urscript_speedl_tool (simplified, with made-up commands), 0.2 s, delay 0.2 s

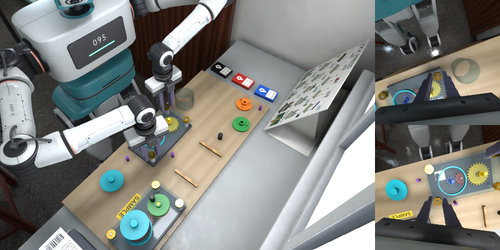R -124 835 450, 0 100 1, 87 0 49, 33. L -82 835 667, 0 100 0, 77 0 64, 33. Base. Camera 909, 0 82 57, 100 0 0

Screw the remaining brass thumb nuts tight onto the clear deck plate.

right: speedl(in_tool([0.000, 0.000, 0.000, 0.01, 0.01, -2.11]), a=5)
right: rq_move(189)
left: speedl(in_tool([-0.001, 0.001, 0.002, 0.03, 0.01, -2.11]), a=5)
left: rq_move(189)
set_base([0.000, 0.000, 0.00])
